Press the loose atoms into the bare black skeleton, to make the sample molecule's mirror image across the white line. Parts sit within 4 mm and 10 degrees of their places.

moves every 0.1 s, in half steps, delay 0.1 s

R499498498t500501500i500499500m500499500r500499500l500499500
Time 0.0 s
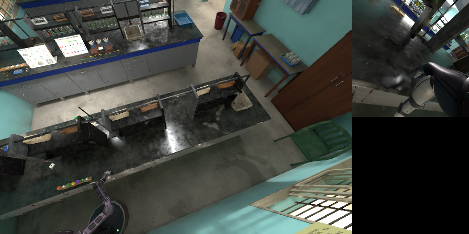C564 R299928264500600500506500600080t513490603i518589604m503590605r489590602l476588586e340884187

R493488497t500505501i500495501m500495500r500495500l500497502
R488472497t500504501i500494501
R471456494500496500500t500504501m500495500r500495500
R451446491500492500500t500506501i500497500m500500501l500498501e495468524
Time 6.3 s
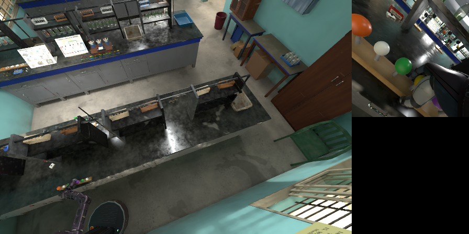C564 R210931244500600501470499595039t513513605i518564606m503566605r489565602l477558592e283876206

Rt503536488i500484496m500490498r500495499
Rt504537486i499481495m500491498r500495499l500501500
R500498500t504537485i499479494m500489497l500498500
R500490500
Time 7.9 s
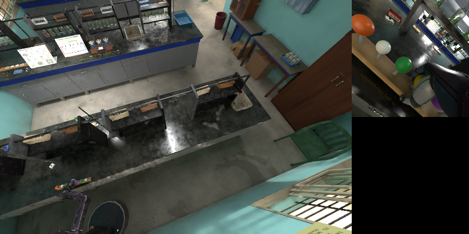C564 R210924244500600501470499595034t514517604i518564605m504564605r490563602l477558592e284872207

R500438497e502446503
R499442498e501450502
R499450498e500454500
R499456498e500456500
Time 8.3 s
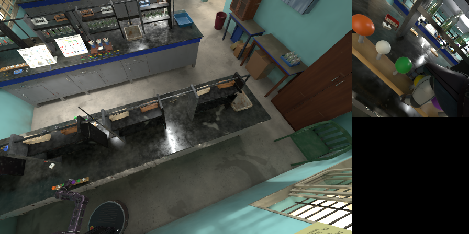C564 R210913244500600501470499595034t514517604i518564605m504564605r490563602l477558592e284862208

R500456497e500458500
R500454497t500536486e500456500
R500454497e500454500
R500450497e500452500
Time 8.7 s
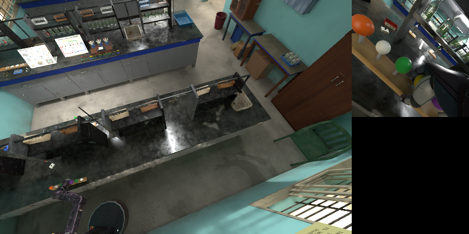C564 R210905244500600501470499595034t514517604i518564605m504564605r490563602l477558592e284853208

R499448498e500450500
R499448498e500450500
R498450497e500452500
R499452496e500454500
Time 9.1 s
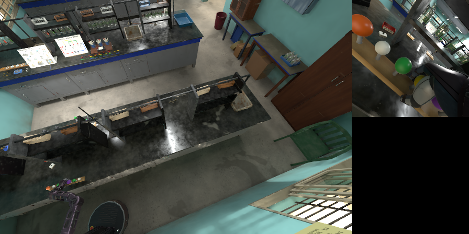C564 R210896244500600501470499595034t513517605i518563605m504564605r490564602l477559592e284843208

R500458497e500456500
R500470497e499464498
R500484497
hold
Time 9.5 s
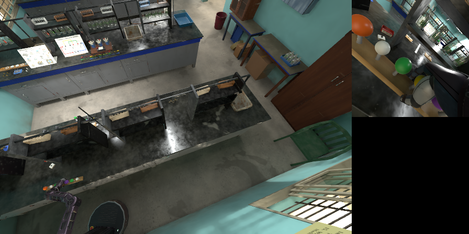C564 R210888244500600501470499595034t513517605i518563605m504564605r490564602l477559592e284835207

R499496498
hold
hold
hold
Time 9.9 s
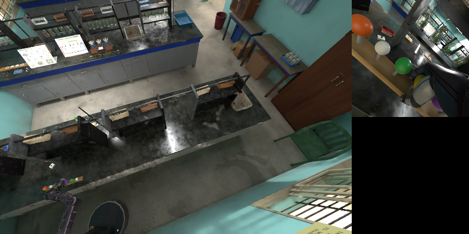C564 R210887244500600501470499595034t513517605i518563605m504564605r490564602l477559592e284835207

R517498493500498500500
R537502486
R558504481500496500500
R567506476500494500500
R579506473500494500500e585500498
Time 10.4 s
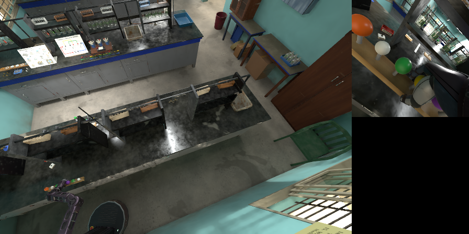C564 R216888242500600501468499595034t513517605i518563605m504564605r490564602l477559592e291835208

R585508471500494500500e589498493
R589508470499494498500e592498488
R589510470499494498500r500496500l501498500e592500480
R589510470499494498500e591498476
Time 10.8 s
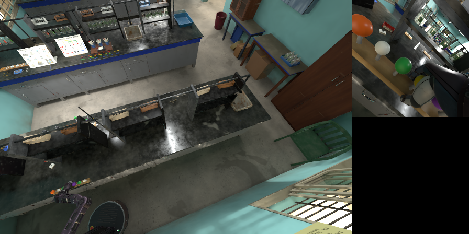C564 R232890237500600501464499593034t513517605i518563605m504564605r490564602l477559592e308836206

R589510470500494500500e592494470
R588510471500494500500e589494466
R587510470498494501500e587492460
R587510470499494498500e583490455
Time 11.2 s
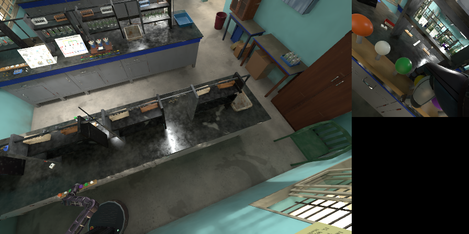C564 R250892232500600501461499592034t513517605i518563605m504564605r489564602l477559592e326835201

R588508468499494498500e583486450
R588508471499494498500e579484445
R586508472500494500500e576482441
R588510471500492500500e572478436
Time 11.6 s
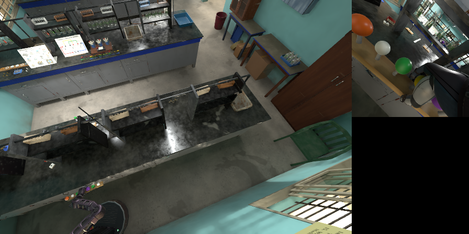C564 R268895226500600501457499590034t513517605i518563605m504564605r489564602l477559592e343833191

R587510470e568478431
R586508472500494500500e560478429
R583508472499494498500e554474431
R573508475499494498500e544474438
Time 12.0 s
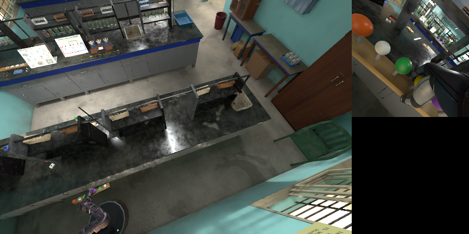C564 R284897222499600501453499588034t513517605i518563605m504564605r489564602l477559592e356829177

R561506478500496500500e533480447
R545504484500498500500e524482461
R533502488500498500500
R518500494
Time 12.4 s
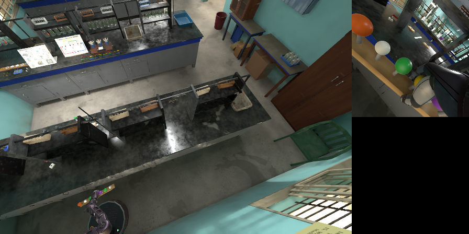C564 R299899217499600501450499587034t513517605i518563605m504564605r489564602l478559592e364825167

hold
hold
hold
hold
hold
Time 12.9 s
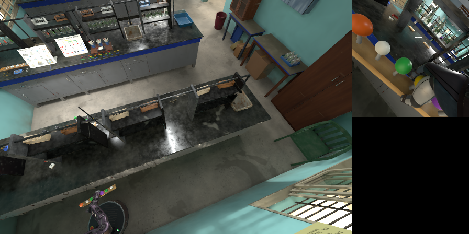C564 R302899216499600500449499586034t513517605i518563605m504564605r489564602l478559592e365824165

R496496498
R494496499t502536485i499479494m500488496r500495499l500498499
hold
R497498500
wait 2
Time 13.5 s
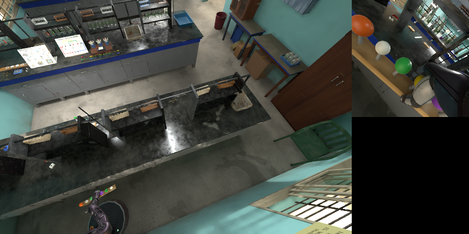C564 R301899216499600501449499586034t513517605i517563605m503563605r489563602l477558591e364824165

Re501508492
Re503522480
Re503532473
Re500536473
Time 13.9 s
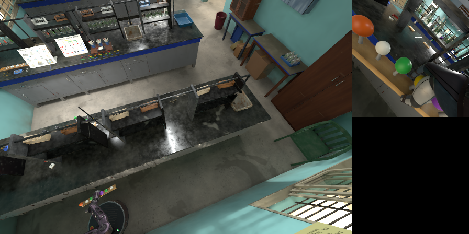C564 R301899216499600500449499586034t513517604i517563605m503563605r489563602l477558591e365826164

Re500534473
Re497538472
Re496540471
Re495538472
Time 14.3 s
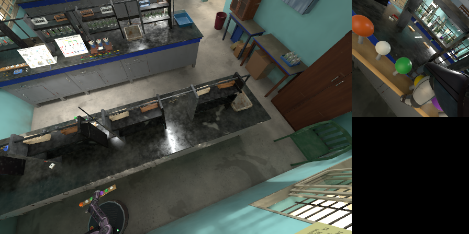C564 R301899216499600500449499586034t513517604i517563605m503563605r489563602l477558591e365833158

Re490540473
Re489542471
R497498500e485548469
Re481550470
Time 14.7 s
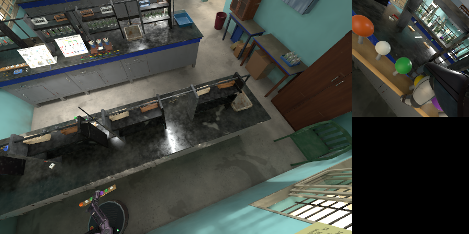C564 R301899216499600500449499586034t513517604i517563605m503563605r489563602l477558591e363842153

Re477554468
Re472556468
Re464562467
Re454566467
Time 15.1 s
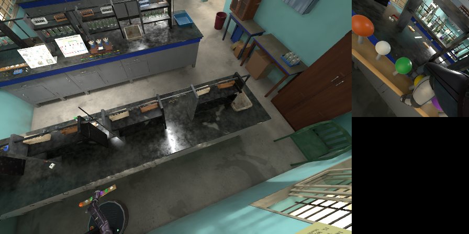C564 R301899216499600500449499586034t513517604i517563605m503563605r489563602l477558591e358852147

Re445568468
Re456552477
hold
Rl499499500
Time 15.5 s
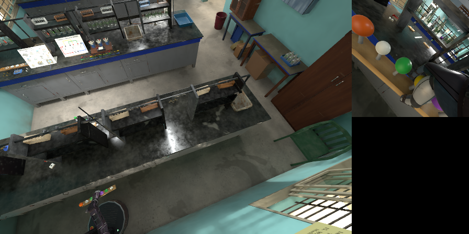C564 R301899216499600500449499586034t513517604i517563605m503563605r489563602l477558591e349865141

hold
hold
B501500498
Rl501500500 B504500492
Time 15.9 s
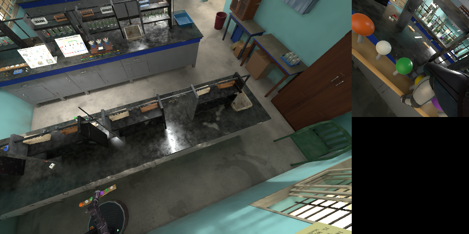C564 R301899216499600501449499586034t513517604i517563605m503563605r489563602l476558591e348866140

B509499484
B514499474
B519498465
B524498456
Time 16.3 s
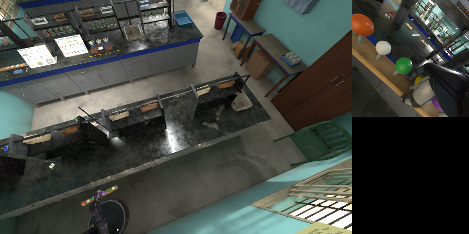C564 R307899217499600501454499589034t513517604i517563605m503563605r489563602l477558591e350866140

B529497449
B533497441
B535496435
B538495429
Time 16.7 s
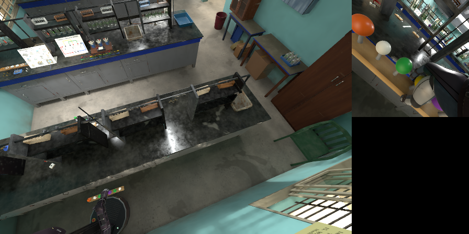C564 R323899220500600501468499595034t513517604i517563605m503563605r489563602l477558591e354866137

B542494424
B544494420
B546494416
B547494414
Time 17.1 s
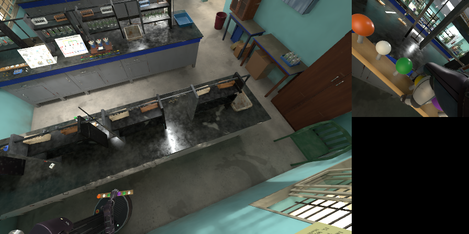C564 R348899219500600501489499599034t513517604i517563605m503563605r489563602l477558591e359866132

B548493412
B547493412
B547493413
B546494415
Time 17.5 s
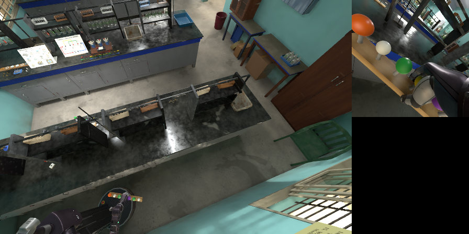C564 R371899213500600501511499599034t513517604i517563605m503563605r489563602l477558591e363866124

B545494418
B543494422
Rt501536485 B540495426
B537496432
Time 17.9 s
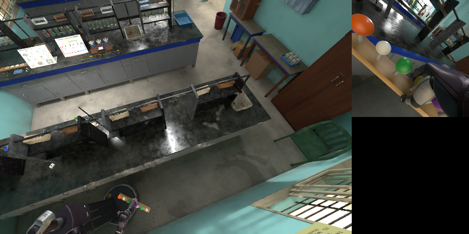C564 R397899200500600501537499593034t513517604i517563605m503563605r489563602l477558591e366866116

B534496437
B530496444
B526497452
B522498461
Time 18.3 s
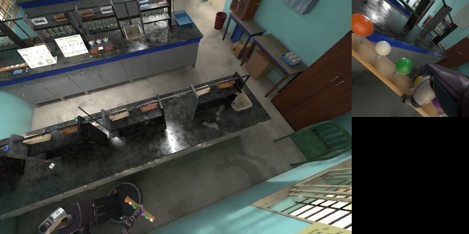C564 R411899187500600501552499585034t512517604i517563605m503564605r489564602l477558591e366866110

B517499469
B512499478
B507500487
B504500495
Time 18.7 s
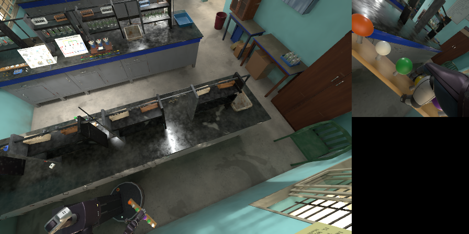C564 R417899180500600501559499581034t512517604i517563605m503564605r489564602l477558591e366866107

B503500499
B507500500
B513500500
B518500501
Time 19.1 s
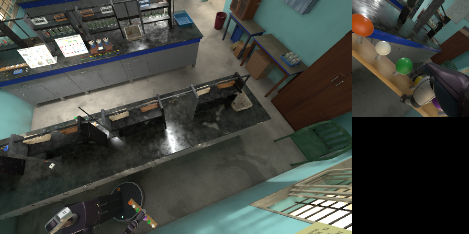C564 R418899180501600501559499580034t512517604i517563605m503564605r489564602l477558591e367866107

B523500501
B527500500
B532500500
B536500500
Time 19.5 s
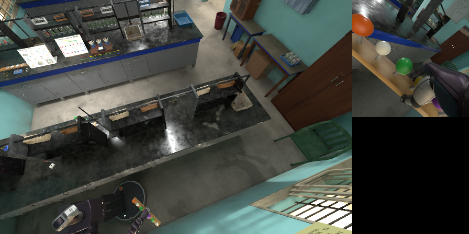C564 R428899183500600501559499580034t512517604i517563605m503564605r489564602l477558591e376866110

B540500501
B545500501
B549500501
B552500500
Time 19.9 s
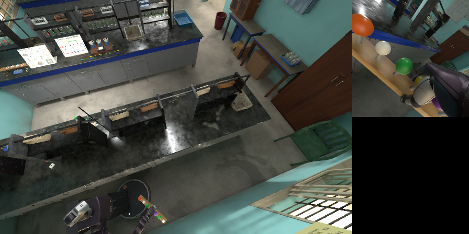C564 R444899189500600501559499581034t512517604i517563605m503564605r489564602l477558591e391866115

B556500500
B559500500
B562501501
B565501501
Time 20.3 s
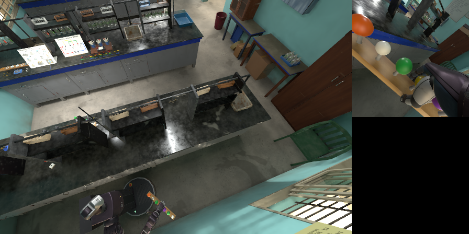C564 R466899197500600501559499581034t512517604i517563605m503564605r489564602l477558591e412866123

B568500501
B570500501
B573500501
B573500500
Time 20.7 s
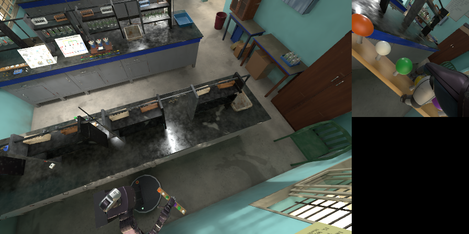C564 R492899207500600501559499581034t512517604i517563605m503564605r489564602l477558591e438866133

B576500500
B576500501
B578500501
B578500501
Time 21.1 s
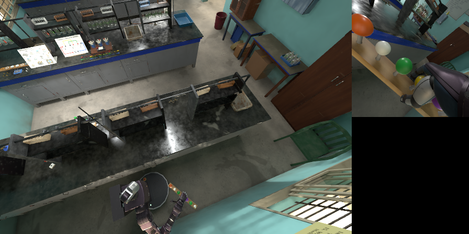C564 R521899218500600501559499581034t512517604i517563605m503564605r489564602l477558591e467866143

B578501501
R498498501 B579501501
B578500501
B577500501
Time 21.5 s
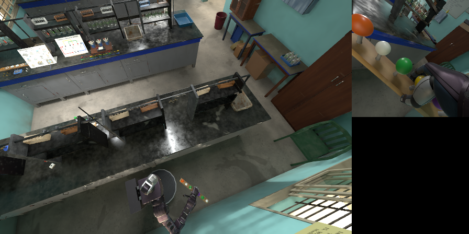C564 R552899230500600501559499581034t512517604i517563605m503564605r489564602l477558591e498866154

B576500501
B576500500
B574500500
B572501501
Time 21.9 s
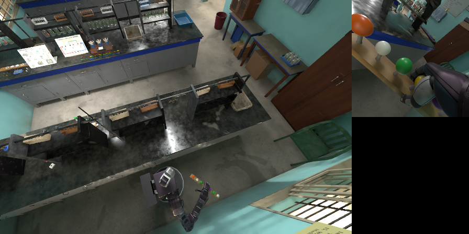C564 R581899240500600501558499581034t512517604i517563605m503564605r489564602l477558591e527866165

B570501501
B567500501
B565500500
B561500501
